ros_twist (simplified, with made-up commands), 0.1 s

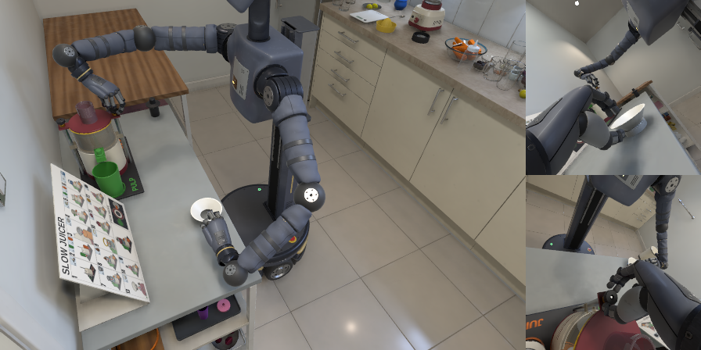R 559 -144 1013, 0 0 -100, -80 60 0, 27, tips 15 26 124, 24 67 125, 6 67 126, -9 40 66, -21 39 59. L 364 340 802, 0 -81 -59, 0 59 -81, 30, tips 15 -24 124, 23 -69 126, 6 -69 125, -10 -40 66, -21 -39 60. Base. Camera 559 1033 1718, -34 -63 -69, -90 44 4

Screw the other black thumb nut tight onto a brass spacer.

right_twist: {linear: {x: 0.000, y: 0.000, z: 0.000}, angular: {x: 0.00, y: 0.00, z: 0.00}}
right_gripper: {position: 0.019}
right_thumb: {thumb_x: 0.001, thumb_y: -0.040, thumb_z: 0.000}
right_index: {index_x: 0.000, index_y: 0.000, index_z: 0.000}
right_middle: {middle_x: 0.000, middle_y: 0.000, middle_z: 0.000}
right_ring: {ring_x: 0.000, ring_y: 0.000, ring_z: 0.000}
right_little: {little_x: 0.000, little_y: 0.000, little_z: 0.000}
left_twist: {linear: {x: 0.000, y: 0.000, z: 0.000}, angular: {x: 0.00, y: 0.00, z: 0.00}}
left_gripper: {position: 0.030}
left_thumb: {thumb_x: 0.000, thumb_y: 0.000, thumb_z: 0.000}
left_index: {index_x: 0.000, index_y: 0.000, index_z: 0.000}
left_middle: {middle_x: 0.000, middle_y: 0.000, middle_z: 0.000}
left_ring: {ring_x: 0.000, ring_y: 0.000, ring_z: 0.000}
left_little: {little_x: 0.000, little_y: 0.000, little_z: 0.000}
cmd_vel: {linear: {x: 0.000, y: 0.000}, angular: {z: 0.00}}
